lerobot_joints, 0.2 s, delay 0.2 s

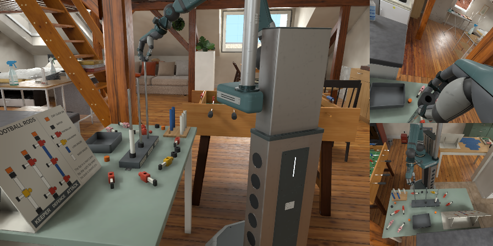R joints -50 10 109 22 25, 393 444 436, -14 24 -96, 86 50 0, 20, tips 15 29 124, 21 64 125, 4 63 125. Torso joints 696. Base. Camera -910 760 504, 89 -36 -28, -37 -93 0
{"j1.pos": -50.2, "j2.pos": 9.7, "j3.pos": 108.6, "j4.pos": 22.0, "j5.pos": 25.4, "grip.pos": 21, "thumb_x.pos": 14.8, "thumb_y.pos": 28.9, "thumb_z.pos": 124.4, "index_x.pos": 21.2, "index_y.pos": 64.3, "index_z.pos": 125.3, "middle_x.pos": 3.6, "middle_y.pos": 62.9, "middle_z.pos": 125.2, "t1.pos": 696.3, "forward.pos": 0.0, "left.pos": 0.0, "turn_left.pos": 0.0}

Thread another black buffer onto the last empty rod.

{"j1.pos": -50.3, "j2.pos": 10.0, "j3.pos": 109.0, "j4.pos": 21.3, "j5.pos": 25.4, "grip.pos": 5, "thumb_x.pos": 15.8, "thumb_y.pos": 40.2, "thumb_z.pos": 121.4, "index_x.pos": 20.8, "index_y.pos": 57.3, "index_z.pos": 123.3, "middle_x.pos": 3.9, "middle_y.pos": 58.9, "middle_z.pos": 123.6, "t1.pos": 696.3, "forward.pos": 0.0, "left.pos": 0.0, "turn_left.pos": 0.0}
